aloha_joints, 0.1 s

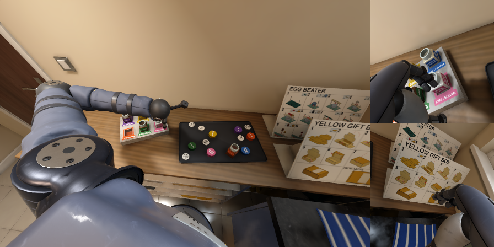R joints 58 105 -32 132 -86 73 -146, 379 -380 370, 0 0 -100, 100 0 0, 96, tips 15 -12 123, 21 106 124, 4 106 125, -13 107 122, -28 104 102. L joints 66 77 -85 135 39 -98 116, 396 371 139, 0 1 -100, -55 -83 -1, 47, tips 15 -15 124, 23 -78 126, 6 -77 125, -10 -40 63, -21 -39 59. Torso joints 837. Base. Head 34 50. Camera 115 43 634, 53 35 -77, 55 -83 0
[1.144, 1.345, -1.491, 2.363, 0.680, -1.710, 2.027, 0.49, 0.015, -0.015, 0.124, 0.023, -0.078, 0.126, 0.006, -0.077, 0.125, -0.010, -0.040, 0.063, -0.021, -0.039, 0.059, 1.013, 1.832, -0.560, 2.299, -1.505, 1.276, -2.541, 1.00, 0.015, -0.012, 0.123, 0.021, 0.106, 0.124, 0.004, 0.106, 0.125, -0.013, 0.107, 0.122, -0.028, 0.104, 0.102, 0.837, 0.000, 0.000, 0.000, 0.585, 0.879]

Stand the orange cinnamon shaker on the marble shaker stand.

[1.145, 1.137, -1.485, 2.343, 0.677, -1.834, 2.082, 0.49, 0.015, -0.014, 0.125, 0.023, -0.078, 0.126, 0.006, -0.078, 0.125, -0.010, -0.040, 0.065, -0.021, -0.039, 0.059, 1.014, 1.833, -0.562, 2.298, -1.504, 1.275, -2.543, 1.00, 0.015, -0.012, 0.123, 0.021, 0.106, 0.124, 0.004, 0.106, 0.125, -0.013, 0.107, 0.122, -0.028, 0.104, 0.102, 0.837, 0.000, 0.000, 0.000, 0.584, 0.879]
